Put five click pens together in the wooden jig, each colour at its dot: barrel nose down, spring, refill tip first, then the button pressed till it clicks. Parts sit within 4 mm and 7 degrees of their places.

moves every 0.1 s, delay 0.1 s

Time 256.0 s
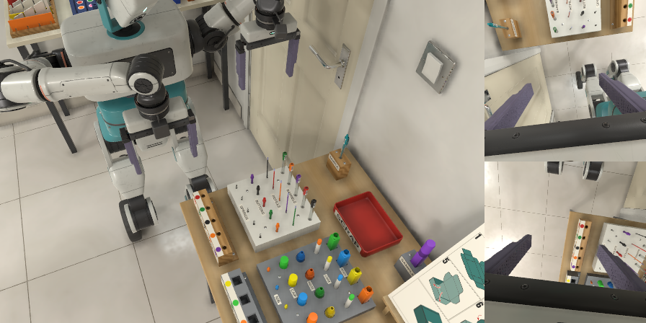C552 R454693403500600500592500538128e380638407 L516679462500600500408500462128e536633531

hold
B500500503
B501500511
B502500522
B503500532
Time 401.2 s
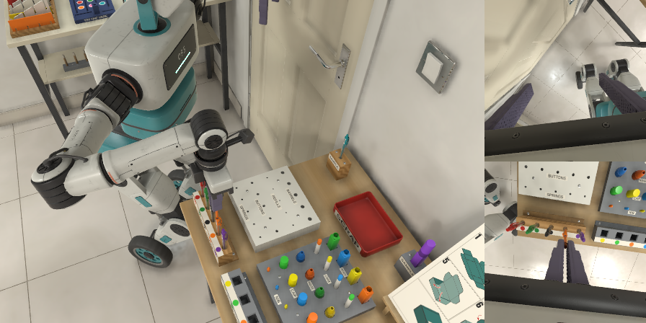C552 R484709381500600500538500407006e413658363 L522679546500600500468500405128e483633607

R500505500
R500509500
R501509501
R503506501
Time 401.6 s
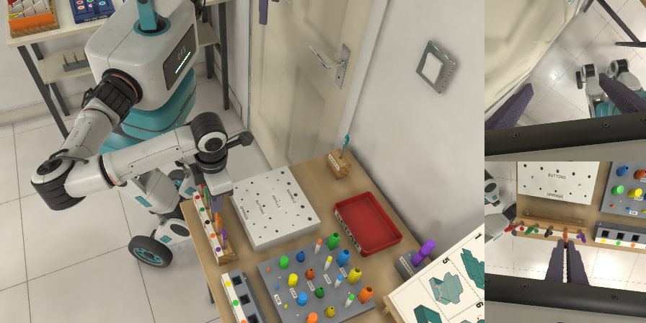C552 R484711382500600500538500407006e413659363 L522679546500600500468500405128e483633607

R502505500
R500506500
R499506500
R499505499
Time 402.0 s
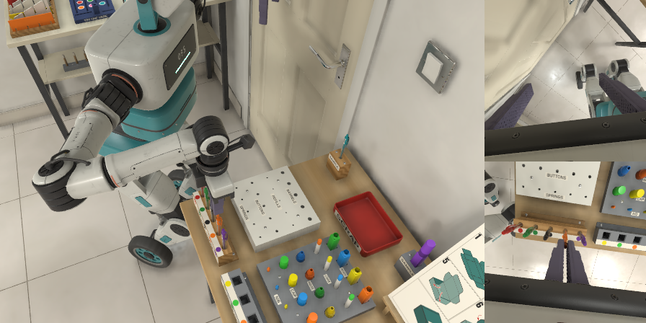C552 R484714382500600500538500407006e413660363 L522679546500600500468500405128e483633607

R499503500
hold
R500500500
hold
R500502500
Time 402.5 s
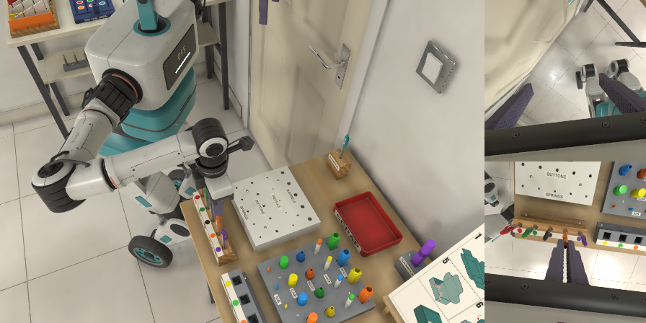C552 R484715382500600500538500407006e413661363 L522679546500600500468500405128e483633607

R500508500
R500515500
R500519499
R500519500
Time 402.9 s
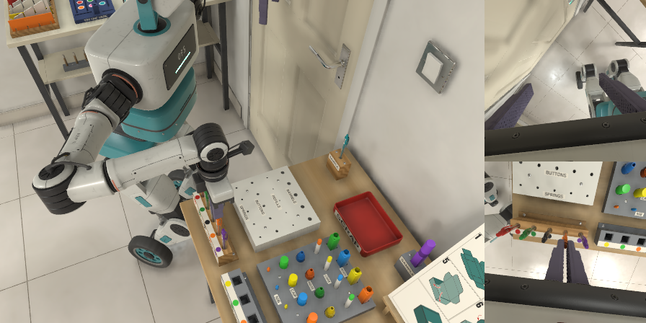C552 R484719382500600500538500407006e413662362 L522679546500600500468500405128e483633607

R499516500
R499515500
hold
R498514499
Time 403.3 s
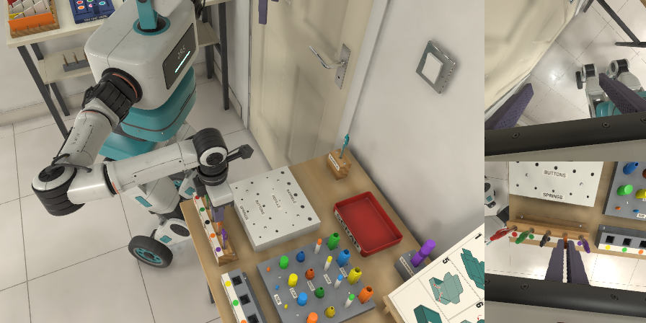C552 R485722382501600499538499407006e412663362 L521679547500600500468500405128e483633607

hold
hold
R497502499
R497493499e499495501
R499491499
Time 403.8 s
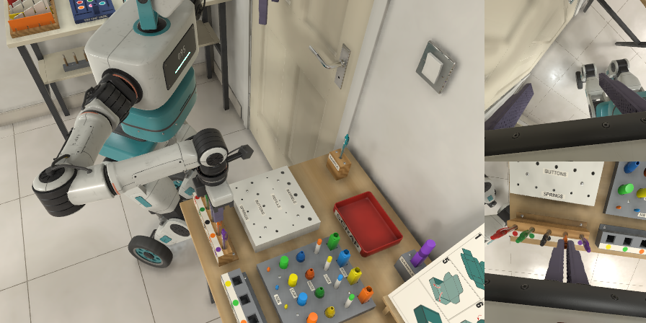C552 R484722382500600500538500407006e412664362 L522680546500600500468500405128e483633607

R500493500
hold
R500499500
hold
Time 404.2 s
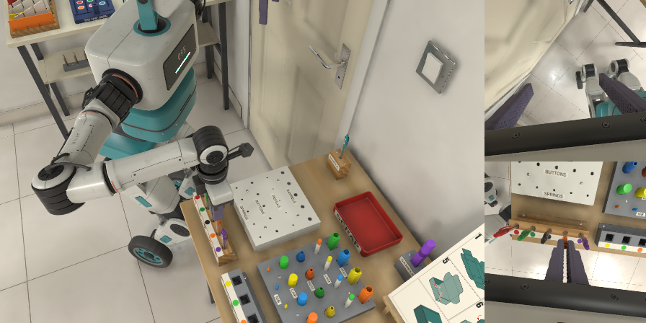C552 R484720382500600500538500407006e412662362 L522679546500600500468500405128e483633607

hold
R500505500
R500509500
hold
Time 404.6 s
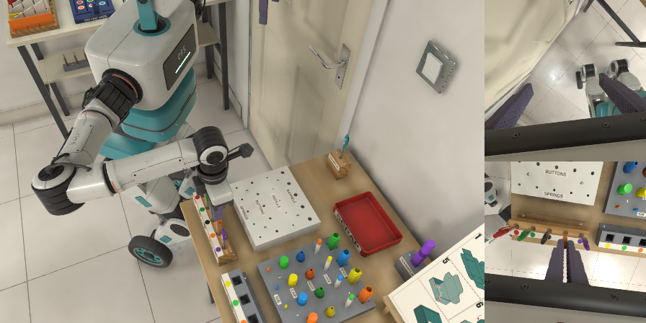C552 R484721382500600500538500407006e412662362 L522679546500600500468500405128e483633607

R500502500
hold
hold
R500500500500500500524
hold
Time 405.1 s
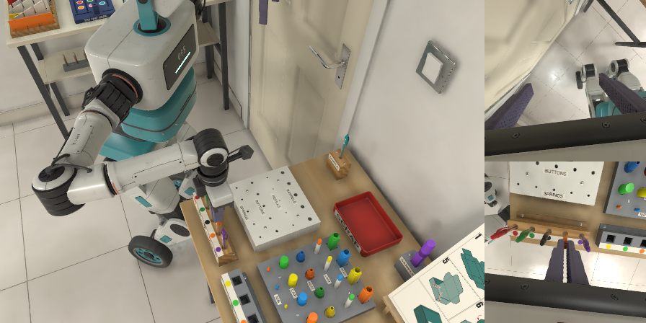C552 R484722382500600500538500407006e412663362 L522679546500600500468500405128e483633607

hold
hold
hold
hold
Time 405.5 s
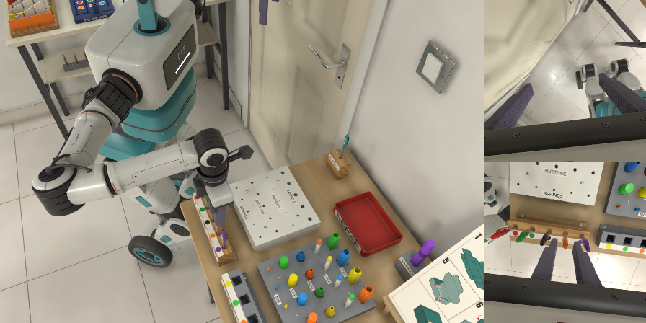C552 R484722382500600500538500407030e412663362 L522679546500600500468500405128e483633607

hold
hold
R500489500
R500476500
R500466500
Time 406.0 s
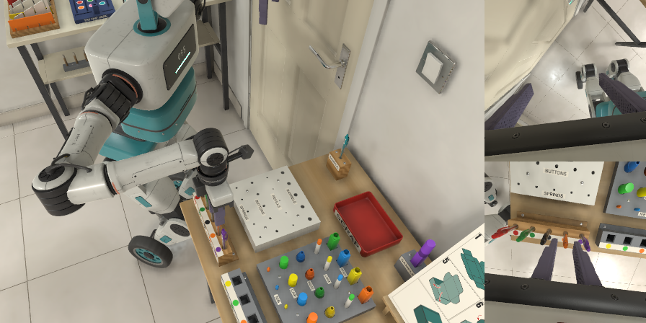C552 R484720382500600500538500407030e412662362 L522679546500600500468500405128e483633607

R500461500
R500465500e504485504
R500473500e503486504
R500485500
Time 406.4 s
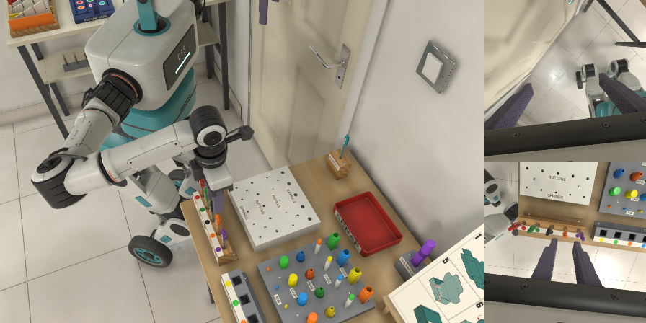C552 R484705382500600500538500407030e414657364 L522679546500600500468500405128e483633607

hold
hold
hold
R500500500
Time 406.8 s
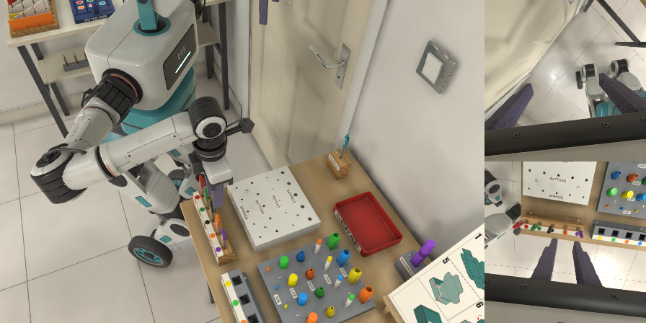C552 R484701382500600500538500407030e414655364 L522679546500600500468500405128e483633607

hold
hold
hold
hold
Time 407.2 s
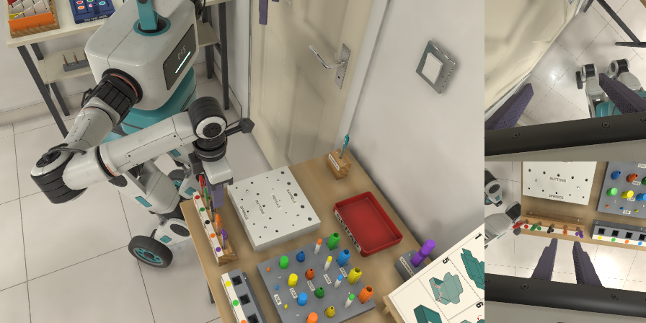C552 R484701382500600500538500407030e414655364 L522679546500600500468500405128e483633607

hold
hold
hold
hold
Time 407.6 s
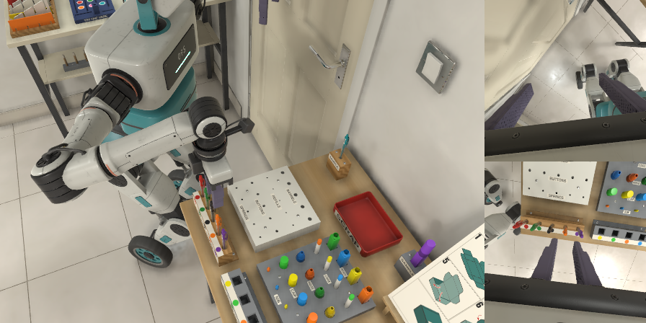C552 R484701382500600500538500407030e414655364 L522679546500600500468500405128e483633607

done
